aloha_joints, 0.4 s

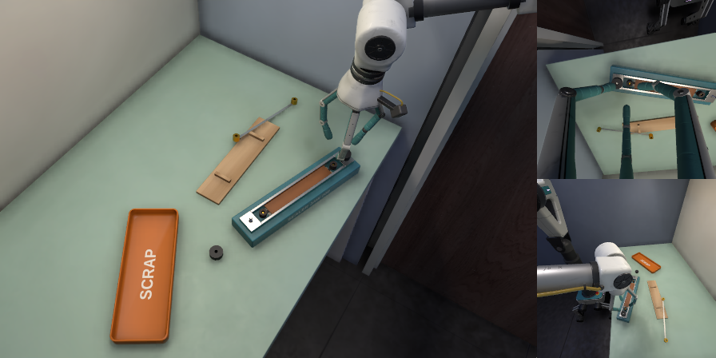R joints 86 83 -106 103 -98 68 152, 415 -441 108, 5 -1 -100, 65 76 2, 48, tips 0 -30 200, 27 16 200, -26 15 200. Torso joints 420. Base. Camera 250 208 881, 26 -51 -82, -86 -51 5
[1.504, 1.453, -1.845, 1.799, -1.704, 1.188, 2.652, 0.28, 0.000, -0.030, 0.200, 0.027, 0.016, 0.200, -0.026, 0.015, 0.200, 0.420, 0.000, 0.000, 0.000]

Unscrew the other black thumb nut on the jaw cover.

[1.489, 1.464, -1.832, 1.730, -1.647, 1.224, 2.789, 0.28, 0.000, -0.031, 0.200, 0.027, 0.015, 0.200, -0.026, 0.015, 0.200, 0.420, 0.000, 0.000, 0.000]
